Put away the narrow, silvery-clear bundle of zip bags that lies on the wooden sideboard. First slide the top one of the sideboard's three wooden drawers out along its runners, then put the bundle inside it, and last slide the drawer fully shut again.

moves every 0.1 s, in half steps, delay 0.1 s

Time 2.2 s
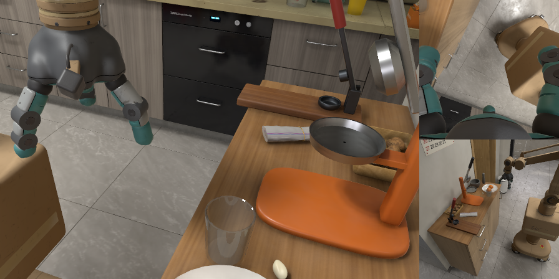C534 R466561345500600498402501522127t500426620i564537620m436537620e370478385

R518526572492464497500t500511499i491495499m509495499
R517526568492464497500t500511500i491495500m509495500
R519526566492464497500t500511500i490494500m510494500
R519524564492464497500t500512500i490494500m510494500
R519526564494464499500t500512500i490494500m510494500
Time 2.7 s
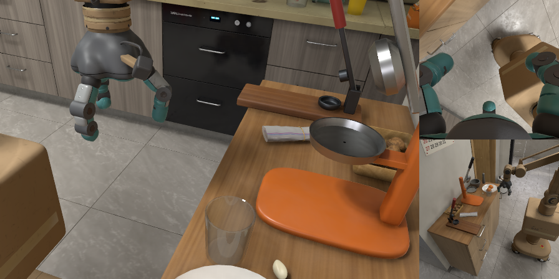C534 R471568365504599490401503488096t500442619i551529620m449529620e369478386

R519526564494464499500t500512500i490494500m510494500
R521526565492464497500t500512500i490494500m510494500
R523528569492464497500t500512500i490494500m510494500
R524530573492464497500t500511500i489494500m511494500
R528534579492466499500t500505500i491495500m507496500
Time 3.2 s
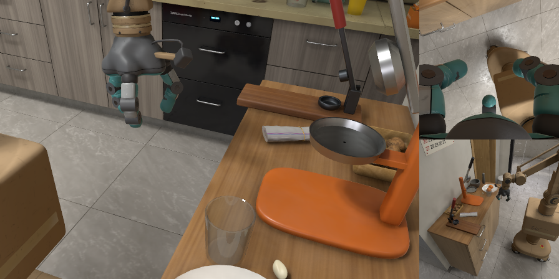C534 R477576383510598484411502454063t500460619i537521620m463521620e375478387

R531536584490468499500t500504500i495497500
R535538588482472498500i497498499m503498499
R535540588474478495500t500509497i490494495m511493495
R533538584470480495500t500501500i499499500m501499500
R532536578470480495500t500505498i492496497m507496497
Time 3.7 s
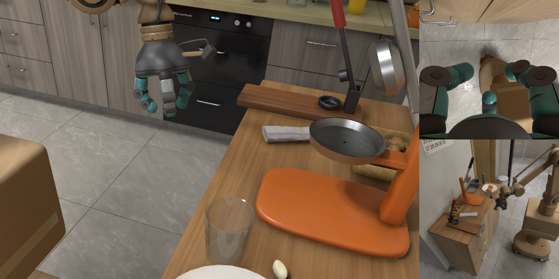C534 R486586406518595473427494432044t500468619i528516619m471516619e391481394

R530534574470480495500t500497501i503502502m497502502
R531532572470478495500t500497501
R531532568470478497500
R531532566470480497500
R531532566470480495500
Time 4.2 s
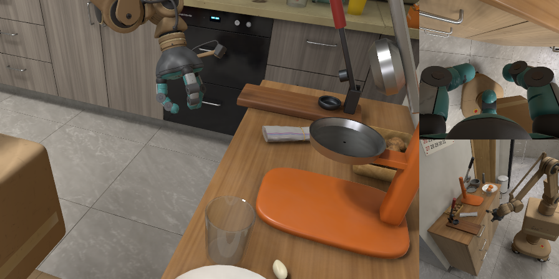C534 R494596427529582451442475423043t500468619i527516619m472516619e407491410

R531534566470478495500
R533534566470478495500
R535534566468480495500
R537536568468480495500
R539538572470480495500
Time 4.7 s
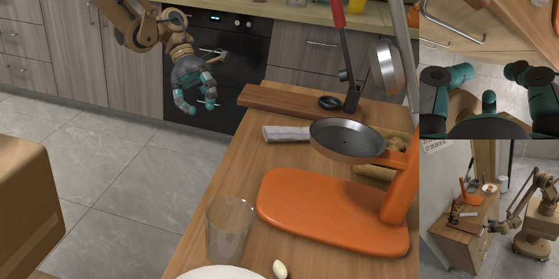C534 R504605445544564437455454423044t500467619i528516619m472516619e419507429

R539538571472480497500
R537536566476482497500
R527526549482486496500
R517516530490492497500
R507506513
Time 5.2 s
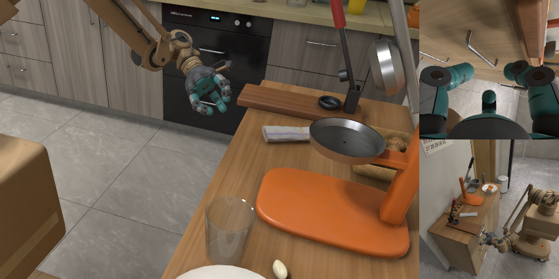C534 R513615463557546431466437430044t500467619i528516620m472516620e425527443

R502502504
hold
hold
R503510486
R505524472498500500500
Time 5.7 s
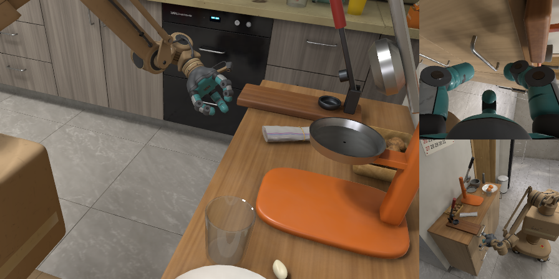C534 R514616464558544432466437430044t500467619i528516620m472516620e425529444

R509538457
R512550447
R514548445
R515540453
R514530463
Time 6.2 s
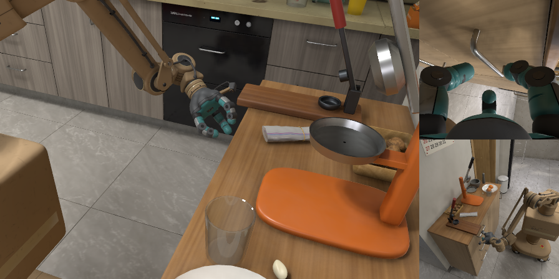C534 R518628452558544431466436431044t500467619i528516620m472516620e430534442

R515522471
R517518474
R519516476t500501500i499499500m501499500
R519514476t500505500i496497500m504497500
R514512479t500508500i493496500m507496500
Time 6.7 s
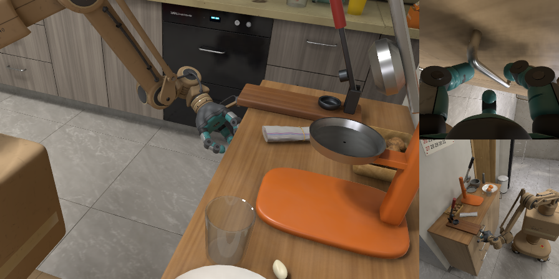C534 R523634444558544431466436431044t500468619i528516620m472516620e435539439

R507506489t500511500i490494500m510494500
Rt500503499i496498498m504498498
Rt500510495i486492491m514492491
R500500500t500502500i498499500m502499500
Rt500501499i498499499m502499499
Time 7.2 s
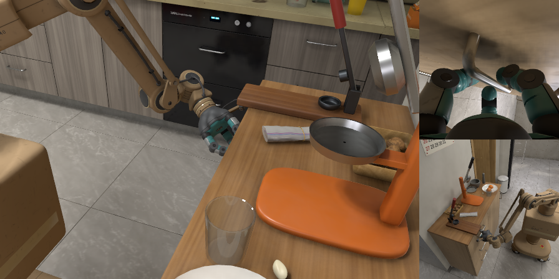C534 R524635442558544431466436431019t500479617i517510617m483510616e437540438

Rt500507495i490494492m509495493
Rt500515488i480488480m519489481
Rt500517487i478487476m520488478
Rt500511491i479488477m516491482
Rt500508494m514492485
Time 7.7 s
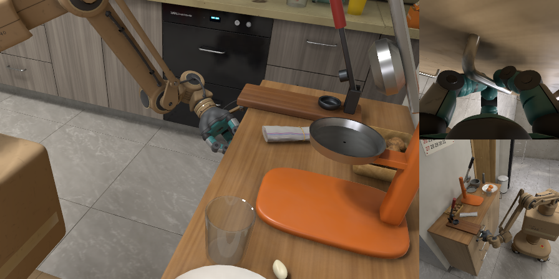C534 R524635442558544431466436431006t500488612i515509616m490506612e437540438

R498496502i479488477
R491496505i478488476
R477496510m513493485
R456496515m513493485
R437496523m513493485
R423498528m513493485
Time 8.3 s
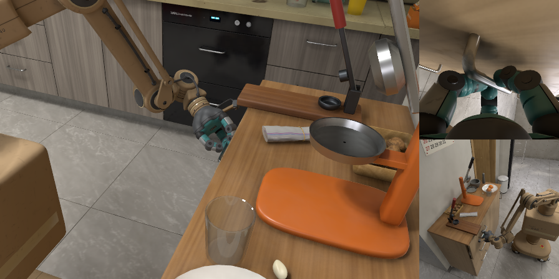C534 R518635444558544431466436431006t500488612i515509616m491505612e435539439

R418498530m513493485
R418496530m513493485
R418498530i478487475m513494485
R418498530m513494485
R418498530m513494485
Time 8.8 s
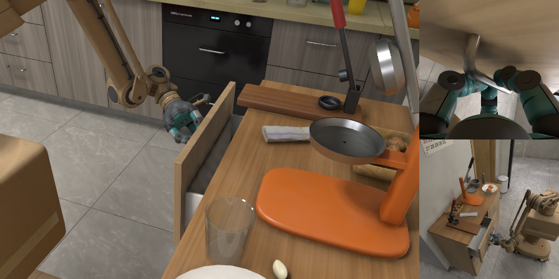C534 R497635451558544431466436431006t500488612i515509616m491505612e427534446

R418498530t501507495m513494486
R418498530m513494486
R418498530t501507495m514494486
R421498528t501507494m514494485
R431498525t501507494i478487474m514494485
